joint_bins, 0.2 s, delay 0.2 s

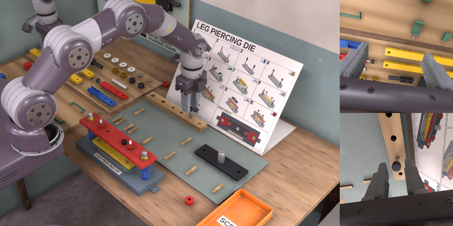R joints 7 49 16 66 0 49 83, 560 -254 71, -1 0 -100, 100 -1 -1, 30. L joints 5 -1 37 107 0 36 -5, 371 217 157, 1 0 -100, 0 100 0, 94. Torso joints 695. Base. Camera -305 -1026 934, 56 56 -61, 70 -71 0

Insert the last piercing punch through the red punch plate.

128 128 128 128 128 128 128 83 128 128 128 128 128 128 128 255 128 128 128 128
